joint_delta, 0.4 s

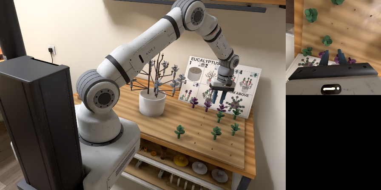R joints 33 51 78 0 52 -55, 598 -351 979, -1 0 -100, -37 93 1, 29. Torso joints 613. Base. Camera -368 -353 1466, 80 36 -48, 44 -90 5

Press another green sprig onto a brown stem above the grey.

R530526484496487538500 B500500500
